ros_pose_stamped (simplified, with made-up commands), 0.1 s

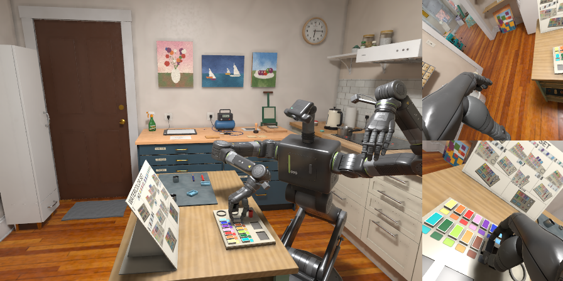R 558 -91 43, 15 5 -99, 79 -61 9, 14, tips 15 25 124, 15 66 125, 6 44 68, -10 41 60, -22 40 55. L 414 343 398, 0 0 -100, -100 0 0, 96, tips 15 12 123, 21 -106 124, 4 -106 125, -13 -107 122, -28 -104 102. Base. Camera 1378 493 632, -72 -65 -23, -67 74 0
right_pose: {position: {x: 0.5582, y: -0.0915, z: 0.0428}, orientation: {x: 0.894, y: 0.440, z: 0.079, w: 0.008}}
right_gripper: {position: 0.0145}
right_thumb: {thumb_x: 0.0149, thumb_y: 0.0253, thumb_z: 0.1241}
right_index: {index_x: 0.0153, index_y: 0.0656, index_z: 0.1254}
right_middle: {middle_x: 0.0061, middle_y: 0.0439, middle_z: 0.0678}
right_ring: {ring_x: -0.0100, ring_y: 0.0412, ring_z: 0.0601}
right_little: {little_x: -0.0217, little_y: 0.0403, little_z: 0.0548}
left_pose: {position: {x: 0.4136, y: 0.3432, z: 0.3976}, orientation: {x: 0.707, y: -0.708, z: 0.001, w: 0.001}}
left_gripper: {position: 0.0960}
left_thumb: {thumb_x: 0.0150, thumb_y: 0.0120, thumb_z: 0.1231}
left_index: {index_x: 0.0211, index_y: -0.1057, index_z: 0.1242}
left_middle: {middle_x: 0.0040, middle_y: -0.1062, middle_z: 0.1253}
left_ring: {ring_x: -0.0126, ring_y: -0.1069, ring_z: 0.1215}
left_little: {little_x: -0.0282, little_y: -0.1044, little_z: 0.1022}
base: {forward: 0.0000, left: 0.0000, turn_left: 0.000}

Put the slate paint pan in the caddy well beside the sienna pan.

right_pose: {position: {x: 0.5575, y: -0.0925, z: 0.0397}, orientation: {x: 0.894, y: 0.440, z: 0.084, w: 0.005}}
right_gripper: {position: 0.0005}
right_thumb: {thumb_x: 0.0160, thumb_y: 0.0402, thumb_z: 0.1210}
right_index: {index_x: 0.0174, index_y: 0.0518, index_z: 0.1214}
right_middle: {middle_x: 0.0061, middle_y: 0.0439, middle_z: 0.0650}
right_ring: {ring_x: -0.0099, ring_y: 0.0417, ring_z: 0.0572}
right_little: {little_x: -0.0212, little_y: 0.0413, little_z: 0.0529}
left_pose: {position: {x: 0.4137, y: 0.3432, z: 0.3975}, orientation: {x: 0.707, y: -0.708, z: 0.001, w: 0.001}}
base: {forward: 0.0000, left: -0.0001, turn_left: 0.000}
